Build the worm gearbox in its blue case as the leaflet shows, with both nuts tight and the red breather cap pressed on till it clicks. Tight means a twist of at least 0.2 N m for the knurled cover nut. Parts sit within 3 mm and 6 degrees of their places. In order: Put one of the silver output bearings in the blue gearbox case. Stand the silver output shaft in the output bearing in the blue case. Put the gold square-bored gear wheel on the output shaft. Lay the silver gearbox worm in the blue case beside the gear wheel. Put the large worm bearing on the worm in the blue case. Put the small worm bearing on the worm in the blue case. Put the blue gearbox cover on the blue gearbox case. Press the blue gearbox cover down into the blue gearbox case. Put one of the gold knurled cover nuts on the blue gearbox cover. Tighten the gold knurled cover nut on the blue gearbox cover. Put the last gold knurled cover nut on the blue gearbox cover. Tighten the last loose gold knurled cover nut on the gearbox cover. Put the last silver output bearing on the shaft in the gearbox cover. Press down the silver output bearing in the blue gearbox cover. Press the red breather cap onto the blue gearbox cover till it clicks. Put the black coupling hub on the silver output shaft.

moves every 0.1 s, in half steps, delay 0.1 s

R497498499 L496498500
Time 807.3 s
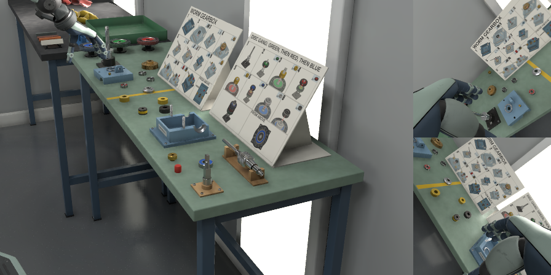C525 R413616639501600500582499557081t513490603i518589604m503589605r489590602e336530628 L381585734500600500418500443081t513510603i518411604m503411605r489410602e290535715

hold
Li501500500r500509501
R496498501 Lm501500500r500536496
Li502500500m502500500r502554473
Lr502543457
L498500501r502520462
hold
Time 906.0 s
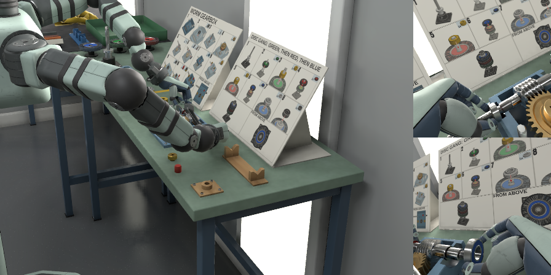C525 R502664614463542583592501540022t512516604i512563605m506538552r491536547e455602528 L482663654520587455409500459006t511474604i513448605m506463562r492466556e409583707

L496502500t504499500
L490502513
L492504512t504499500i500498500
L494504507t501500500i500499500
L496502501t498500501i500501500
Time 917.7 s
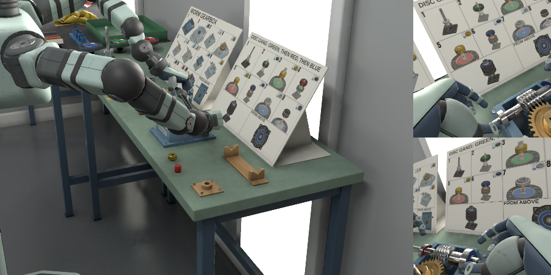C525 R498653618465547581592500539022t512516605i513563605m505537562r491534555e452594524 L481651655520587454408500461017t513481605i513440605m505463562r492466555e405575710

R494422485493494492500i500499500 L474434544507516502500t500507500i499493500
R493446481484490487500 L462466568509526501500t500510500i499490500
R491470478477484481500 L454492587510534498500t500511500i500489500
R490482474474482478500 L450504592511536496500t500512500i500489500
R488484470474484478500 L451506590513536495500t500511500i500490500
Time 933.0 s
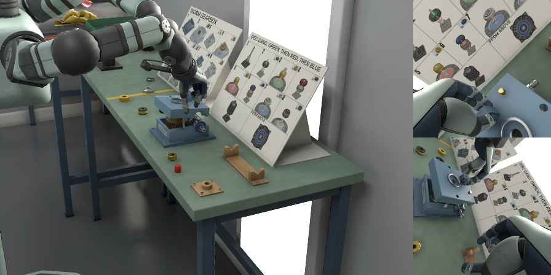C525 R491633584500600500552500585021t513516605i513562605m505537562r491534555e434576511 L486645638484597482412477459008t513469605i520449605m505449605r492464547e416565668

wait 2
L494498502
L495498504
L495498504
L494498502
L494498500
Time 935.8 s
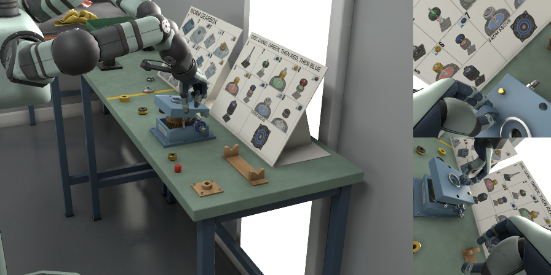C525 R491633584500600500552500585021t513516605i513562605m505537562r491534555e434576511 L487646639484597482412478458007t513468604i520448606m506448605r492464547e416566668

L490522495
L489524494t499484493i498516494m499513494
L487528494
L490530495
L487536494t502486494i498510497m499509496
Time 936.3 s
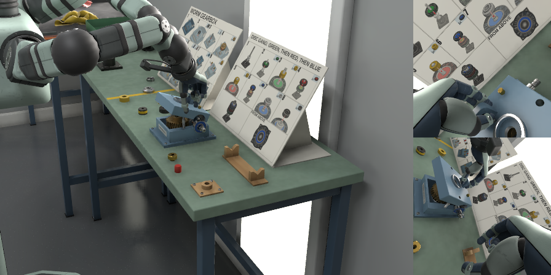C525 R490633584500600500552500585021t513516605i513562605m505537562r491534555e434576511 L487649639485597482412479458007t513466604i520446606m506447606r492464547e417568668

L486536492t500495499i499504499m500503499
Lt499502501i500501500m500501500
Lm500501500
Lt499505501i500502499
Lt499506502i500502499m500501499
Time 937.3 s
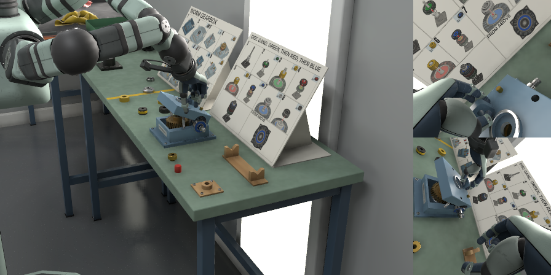C525 R490633584500600500552500585021t513516605i513562605m505537562r491534555e434576511 L487650639485597481412479458013t513464600i520439605m506439605r492465550e418569668

Lt499531505i500502500m500501500r500500504
Lt499533505i500503500m500503501r500500503
Lt499535504
Lt499538504m500502500
Lt499540503
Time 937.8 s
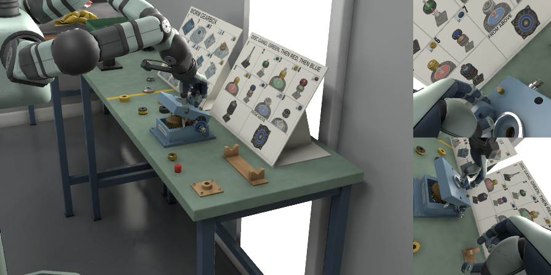C525 R491633584500600500552500585021t513516605i513562605m505537562r491534555e434576511 L488650640486597481412479458015t514468600i520441605m505441606r492466555e418569668

L483520489499500509500t499540502
L486516492494498513500t499541502
L486514492492498514500t499540500
L486510492492498514500t500537499
L486508492493498516500
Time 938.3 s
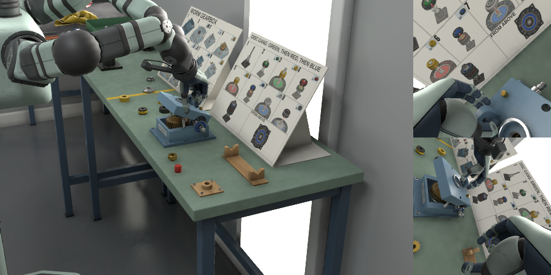C525 R491633584500600500552500585021t513516605i513562605m505537562r491534555e434576511 L490650641480595477415471456026t512480605i520441605m505441605r492466555e418570667

L488506492494496513500t501529497
L499498496494496511500t504516497
L502496499494496511500t504494500i500504499m500501500r500500499
L501496497494496507500t505480501i499508498m500505499r500500497
L498498501t503473500i499509498m500507498
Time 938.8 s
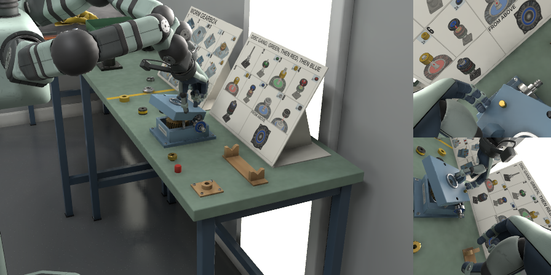C525 R490633584500600500553500585021t513516605i513562605m505537562r491534555e434576511 L489649640470591471420460456044t511501604i520444605m505444604r492466555e420574663

Lt502479498i499507498m500506498
Lt501483496i499509498m499509498r500500498
Lt499498500i501491502m500492503r500500503
hold
Lt499503501m501489503
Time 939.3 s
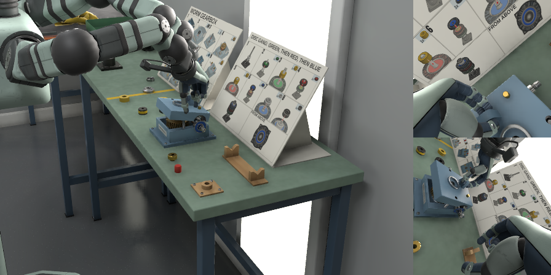C525 R490633584500600500552500585021t513516605i513562605m505537562r491534555e434576511 L489649640470591470420459455017t513478604i519449604m505448604r492467554e420574664

Lm500496501
hold
hold
hold
hold
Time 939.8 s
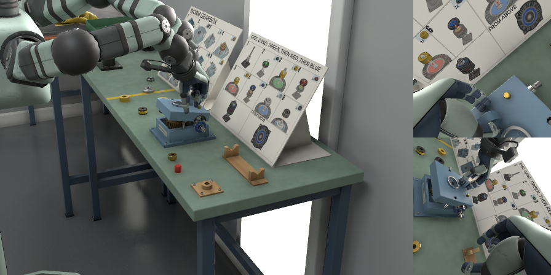C525 R491633584500600500552500585021t513516605i513562605m505537562r491534555e434576511 L490649640470591470420459455026t512480605i520442605m505441605r492466555e420574664

hold
hold
hold
Lt501498500
hold
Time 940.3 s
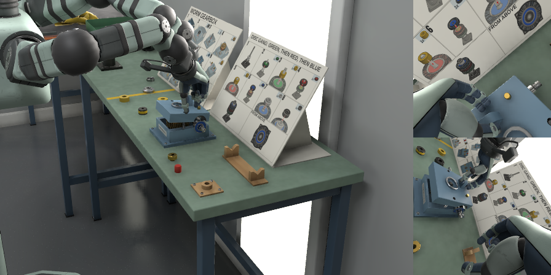C525 R491633584500600500552500585021t513516605i513562605m505537562r491534555e434576511 L489649640470591470420459455027t512481605i520442605m505441605r492466555e420574664

hold
hold
Lt501497500
Lt501497499
Lt501496499
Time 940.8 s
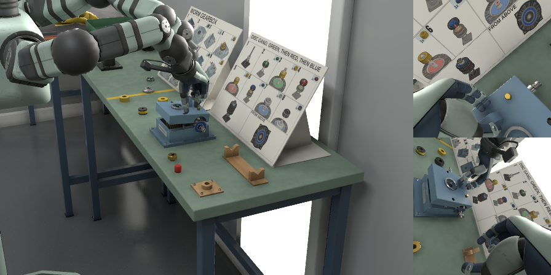C525 R491633584500600500552500585021t513516605i513562605m505537562r491534555e434576511 L489649640470591470420459455027t513482605i520442605m505441605r492466555e420574664

hold
hold
Lt500496499
Lt500495499
hold
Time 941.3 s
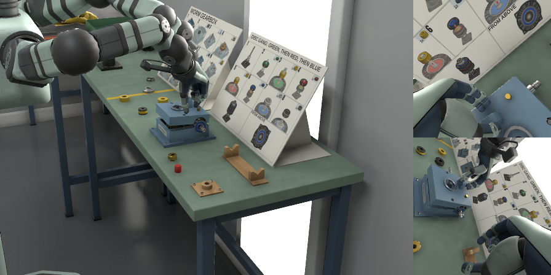C525 R490633584500600500552500585021t513516605i513562605m505537562r491534555e434576511 L489649640470591470420459455027t513481605i520442605m505441605r492466555e420574664

hold
hold
Lt501494499
hold
hold
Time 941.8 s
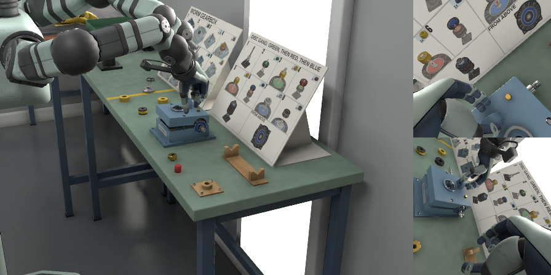C525 R490633584500600500552500585021t513516605i513562605m505537562r491534555e434576511 L489649640470591470420459455027t512481604i520442605m505441605r492466555e420574664

L496500501505502491500
L494502500511506485500t501493499
L489502500514508480500
L489502498515508477500
L487504494514508475500
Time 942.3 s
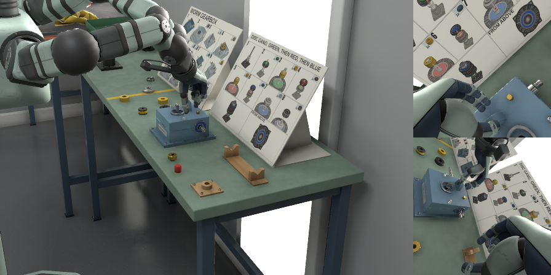C525 R491633584500600500552500585021t513516605i513562605m505537562r491534555e434576511 L488650640482596480414475456023t513477604i520442605m505441605r492466555e418569667

L487506494515508477500t500498500
L488508496514508480500
L492506497509506486500t499499500
L493502498505502491500t499500500
Lt499502500
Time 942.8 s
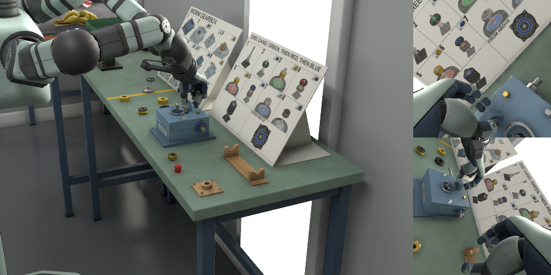C525 R491633584500600500552500585021t513516605i513562605m505537562r491534555e434576511 L487651639497600491409493460022t513476604i520442605m505441605r492466555e417566666

Lt500503501
Lt500503501
L497492503t500504500i500498500m500499500
L496466506t500506500i500495501m500495500e495488509
L491440514500502500500t500506500i500494501m500494500
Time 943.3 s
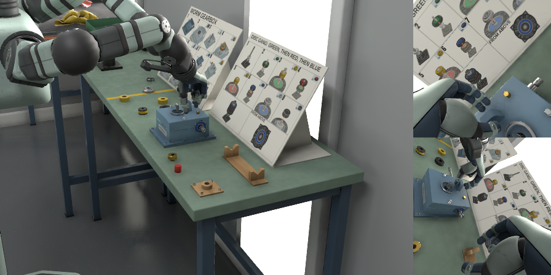C525 R491633584500600500552500585021t513516605i513562605m505537562r491534555e434576511 L487648639497600491409494460029t513481605i520440605m505440605r492466555e416565667

L476454548500506500500t500505500i500496500
L460482584502510499500
L455496604502510499500
L453500606502510499500
L454502602502510499500
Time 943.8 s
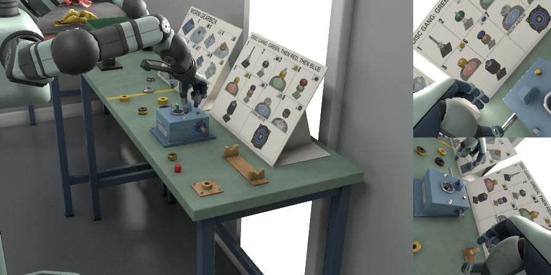C525 R490633584500600500552500585021t513516605i513562605m505537562r491534555e434576511 L478642660497600493406495467038t512486605i520436605m505435606r492466555e406556687

L455502599502512499500
L455504599502512499500e446504588
L454506602502510499500e442510587
L455506604501510497500
L455506604501510497500
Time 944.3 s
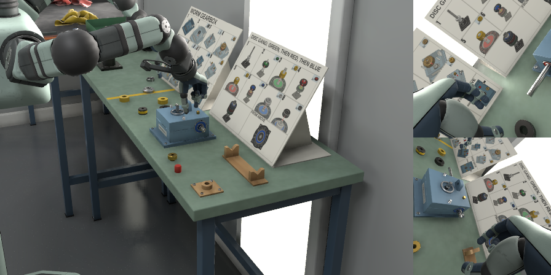C525 R491633584500600500552500585021t513516605i513562605m505537562r491534555e434576511 L466644688498600495403496477038t512486605i520436605m505435606r492466555e391556711

L454506602504512499500
L456504601504512499500
L454506602502510499500
L454506602502510499500e427532550
L454506602502512499500
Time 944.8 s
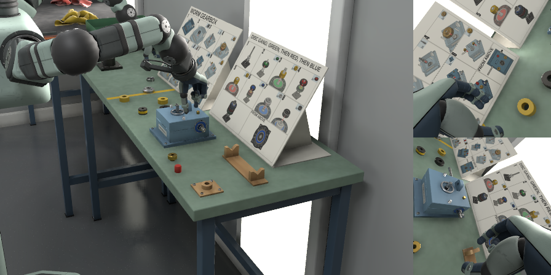C525 R491633584500600500552500585021t513516605i513562605m505537562r491534555e434576511 L454646715498600497401498487038t512486605i520436605m505435606r492466555e370562727

L454506602502510499500
L456504601503510497500
L456506601504512499500
L455506599502512499500
L457506594502510499500
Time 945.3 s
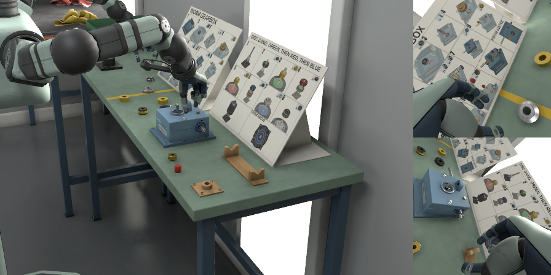C525 R490633584500600500552500585021t513516605i513562605m505537562r491534555e434576511 L442648743499600499400499498038t512486605i520436605m505435606r492466555e355570734

L464504578504508499500
L471502558502506499500
L485500532
hold
hold
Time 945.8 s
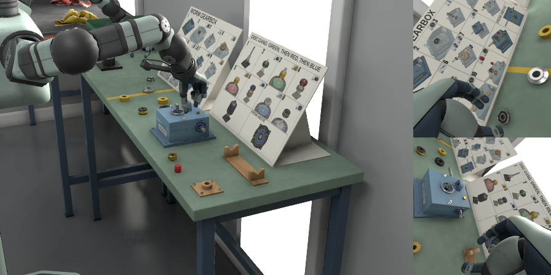C525 R490633584500600500552500585021t513516605i513562605m505537562r491534555e434576511 L437649756500600499400500502038t512486605i520436605m505435606r492466555e352572735

hold
hold
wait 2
L499498496
hold
L499498498
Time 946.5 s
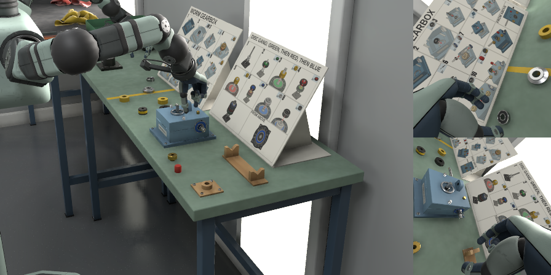C525 R490633584500600500552500585021t513516605i513562605m505537562r491534555e434576511 L437649756500600500400500502038t512486605i520436605m505435606r492466555e352572735

hold
hold
B502502500
B508510500
B516520499
B525530499
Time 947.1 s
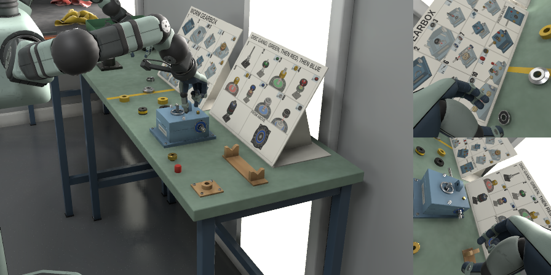C525 R491633586500600501553499585021t513516605i513562605m505537562r491534555e436576517 L438648758500600500400500502038t512486605i520436605m505435606r492466555e354572740

B532538499
B536544499
B538547498
B539548498
B538546498
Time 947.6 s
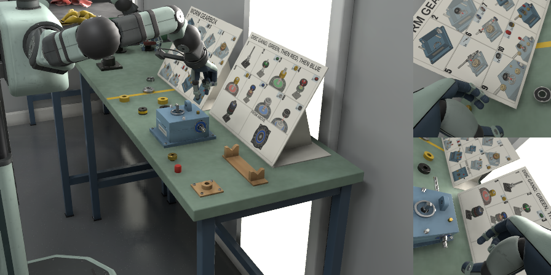C525 R499633615500600500553500585021t513516605i513562605m505537562r491534555e443576545 L447649787500600500400500503038t512486605i520436605m505435606r492466555e363572769

B534541499
B529535499
B522526499
B513516499
hold
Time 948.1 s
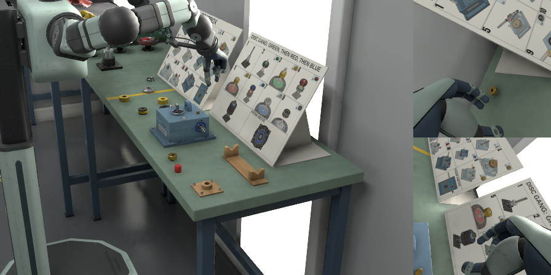C525 R506633639500600499553501585021t513516605i513562605m505537562r491534555e449577565 L454650811500600499400500503038t512486605i520436605m505435606r492466555e369572790

hold
hold
hold
hold
hold
